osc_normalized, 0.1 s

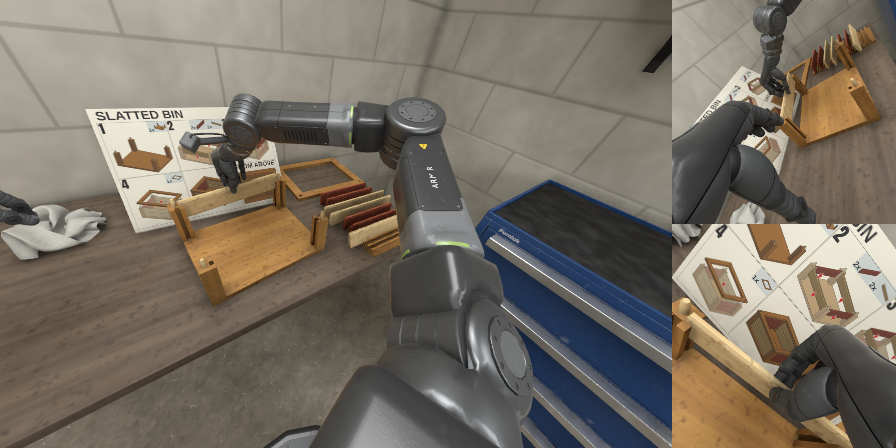R 616 -349 129, 0 -2 -100, 99 -12 0, 3, tips 15 35 124, 19 54 125, 5 52 122, -12 51 121, -28 53 109. L 578 22 213, 1 -35 -94, -2 94 -35, 96, tips 15 12 123, 21 -106 124, 4 -106 125, -13 -107 122, -28 -104 102. Base. Head -54 36. Camera 125 -72 477, 37 -66 -65, -80 -58 13

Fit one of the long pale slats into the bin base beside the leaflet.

[0.000, -0.001, -0.018, 0.000, 0.000, 0.000, 1.00, 0.000, 0.000, 0.000, 0.000, 0.000, 0.000, 0.000, 0.000, 0.000, 0.000, 0.000, 0.000, 0.000, 0.000, 0.000, 0.000, 0.000, 0.000, 0.000, 0.000, 0.000, -1.00, 0.000, 0.000, 0.000, 0.000, 0.000, 0.000, 0.000, 0.000, 0.000, 0.000, 0.000, 0.000, 0.000, 0.000, 0.000, 0.000, 0.000, 0.000, 0.000, 0.000]
